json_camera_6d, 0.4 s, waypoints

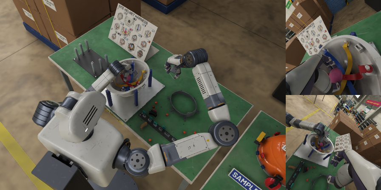R 148 -107 1171, 0 56 83, -57 -68 46, 32, tips 15 23 124, 23 70 125, 7 71 125, -10 40 66, -21 39 59. L -101 -118 1536, 0 57 82, -29 79 -54, 42, tips 15 -17 124, 24 -73 126, 7 -75 125, -10 -43 56, -22 -41 51. Base. Camera 2113, 0 -56 -83
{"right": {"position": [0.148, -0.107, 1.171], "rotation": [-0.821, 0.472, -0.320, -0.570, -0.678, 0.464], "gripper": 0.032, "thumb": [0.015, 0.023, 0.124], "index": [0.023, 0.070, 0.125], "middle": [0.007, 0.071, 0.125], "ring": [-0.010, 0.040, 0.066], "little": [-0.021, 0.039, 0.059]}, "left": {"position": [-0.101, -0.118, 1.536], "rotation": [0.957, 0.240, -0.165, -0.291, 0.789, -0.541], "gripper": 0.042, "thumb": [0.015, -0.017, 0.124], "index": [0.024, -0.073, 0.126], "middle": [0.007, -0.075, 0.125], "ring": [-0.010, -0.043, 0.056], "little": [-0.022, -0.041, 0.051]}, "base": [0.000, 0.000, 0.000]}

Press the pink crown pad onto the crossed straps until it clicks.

{"right": {"position": [0.147, -0.107, 1.171], "rotation": [-0.822, 0.471, -0.321, -0.570, -0.681, 0.460], "gripper": 0.032, "thumb": [0.016, 0.024, 0.124], "index": [0.023, 0.070, 0.125], "middle": [0.006, 0.070, 0.125], "ring": [-0.010, 0.040, 0.066], "little": [-0.021, 0.039, 0.059]}, "left": {"position": [-0.095, -0.093, 1.569], "rotation": [0.974, 0.185, -0.130, -0.226, 0.807, -0.545], "gripper": 0.027, "thumb": [0.015, -0.032, 0.122], "index": [0.023, -0.066, 0.124], "middle": [0.006, -0.067, 0.123], "ring": [-0.010, -0.044, 0.055], "little": [-0.021, -0.041, 0.051]}, "base": [0.000, 0.001, 0.000]}
